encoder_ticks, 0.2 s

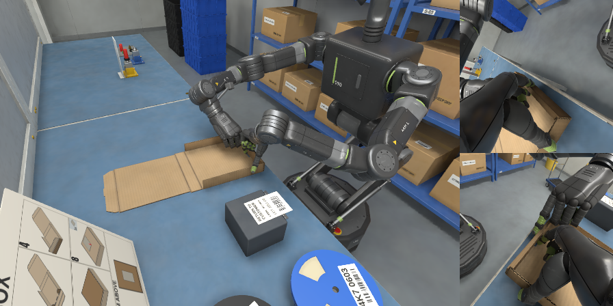R joints 88 10 -72 41 -69 92 115, 566 -33 815, -27 -3 -96, -19 98 2, 64, tips 15 -9 122, 15 96 126, 6 43 74, -10 40 66, -21 39 59. L joints 73 22 -45 74 90 -92 -79, 565 71 832, 20 -13 -97, 45 89 -3, 76, tips 15 15 122, 19 -109 123, 6 -43 72, -10 -40 65, -21 -39 59. Torso joints 179. Base. Camera 949 630 1386, -37 -69 -62, -89 46 2
3053,2158,1233,2518,1267,3097,3360,64,15,-9,122,15,96,126,6,43,74,-10,40,66,-21,39,59,2873,2296,1536,2889,3070,1006,1154,76,15,15,122,19,-109,123,6,-43,72,-10,-40,65,-21,-39,59,179,0,0,2048

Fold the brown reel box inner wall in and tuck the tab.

3045,2168,1233,2533,1273,3090,3407,62,13,-8,122,15,95,126,6,43,73,-10,40,66,-21,39,59,2851,2322,1545,2931,3078,1051,1139,62,15,10,124,15,-104,124,6,-43,72,-10,-40,66,-21,-39,58,179,0,0,2048
